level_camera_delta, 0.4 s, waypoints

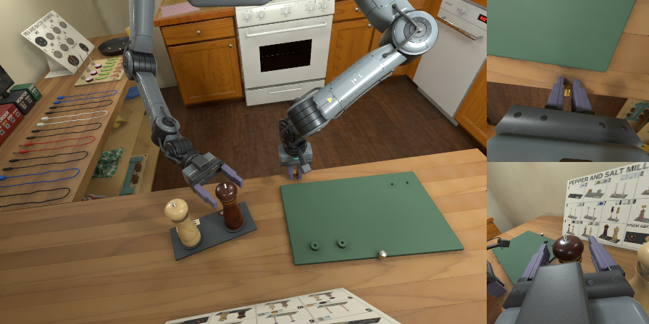R -102 530 416, 69 9 -72, -72 0 -69, 78. L 99 671 580, 5 100 5, -100 5 0, 19. Base. Camera 686, -8 71 70, 99 11 0

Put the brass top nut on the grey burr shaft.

R501500498500501501460 L500500500500500500481 B500500500
